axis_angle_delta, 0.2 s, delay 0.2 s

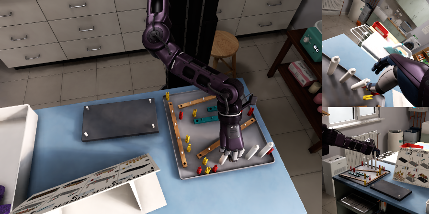R 652 -67 137, 3 0 -100, 100 -4 3, 31, tips 13 18 104, 20 61 105, 5 61 105, -8 33 56, -18 33 50. Base. Camera 879 -307 809, -53 7 -84, 17 99 -3

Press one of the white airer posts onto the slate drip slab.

position: -0.1 0.0 -0.8; rotation: 0.35 0.62 0.70 0.2; gripper: 2.9; thumb: 0.0 0.2 0.0; index: 0.0 -0.2 0.0; middle: 0.0 -0.2 0.0; ring: 0.0 0.0 0.0; little: 0.0 0.0 0.0
base: 0.0 0.0 0.0
